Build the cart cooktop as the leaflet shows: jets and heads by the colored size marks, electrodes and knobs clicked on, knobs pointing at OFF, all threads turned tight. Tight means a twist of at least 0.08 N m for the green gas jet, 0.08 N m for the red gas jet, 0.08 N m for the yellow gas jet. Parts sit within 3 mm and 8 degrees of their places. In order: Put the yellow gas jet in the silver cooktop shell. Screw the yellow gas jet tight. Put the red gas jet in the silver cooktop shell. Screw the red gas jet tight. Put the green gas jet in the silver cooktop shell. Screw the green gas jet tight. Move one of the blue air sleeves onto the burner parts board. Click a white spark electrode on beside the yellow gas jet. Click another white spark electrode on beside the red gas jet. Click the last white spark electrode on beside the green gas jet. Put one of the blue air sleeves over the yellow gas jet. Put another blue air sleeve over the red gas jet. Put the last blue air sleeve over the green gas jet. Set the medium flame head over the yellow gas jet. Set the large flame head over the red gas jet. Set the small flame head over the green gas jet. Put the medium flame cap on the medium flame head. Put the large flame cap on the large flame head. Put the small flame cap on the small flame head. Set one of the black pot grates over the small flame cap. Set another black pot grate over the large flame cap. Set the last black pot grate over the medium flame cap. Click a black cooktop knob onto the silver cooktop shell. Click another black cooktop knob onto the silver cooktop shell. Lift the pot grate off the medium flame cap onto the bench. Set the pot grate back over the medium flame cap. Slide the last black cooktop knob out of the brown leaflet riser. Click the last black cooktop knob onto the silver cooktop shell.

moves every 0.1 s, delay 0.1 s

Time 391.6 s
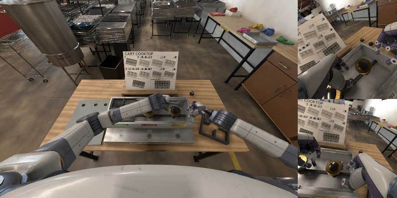C552 R564638330456589515528497596018t515524624i515570625m507543574r490541566l478539560e634584237 L531638340521598496472502404017t515476624i515430625m506457574r490460566l479461559e435609300 E500552

R502500500 L502500500
hold
hold
hold
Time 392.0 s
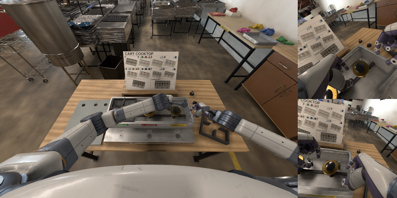C552 R568638329457589516529497596018t515524624i515570625m507543574r490541566l478539560e635581236 L536638339522598496471503404017t515476624i515430625m506457574r490460566l479461559e438609300 E500552

hold
R500499500 L501500500
hold
R500499500
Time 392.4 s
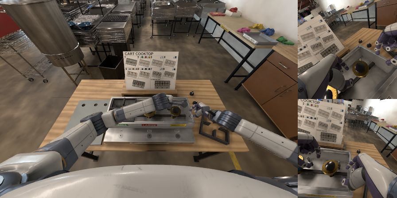C552 R568638329457589516529497596018t515524624i515570625m507543574r490541566l478539560e635581236 L536638339522598496471503404017t515476624i515430625m506457574r490460566l479461559e438609300 E500552

hold
hold
hold
B500493497
B500481490
